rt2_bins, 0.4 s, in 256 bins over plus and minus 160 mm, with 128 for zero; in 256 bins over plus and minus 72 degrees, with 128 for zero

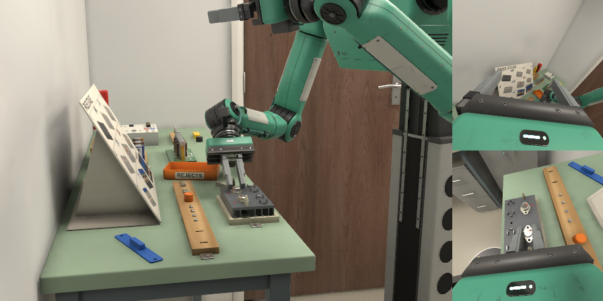R 510 16 57, 21 74 -63, 96 -28 -1, 19. L 611 223 432, 34 -94 -7, -92 -35 18, 110. Base. Camera 1067 1077 388, -44 -87 -21, -89 45 -1

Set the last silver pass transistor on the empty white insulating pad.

0 128 128 127 128 128 128 177 128 128 128 128 128 128 0 128 128 128
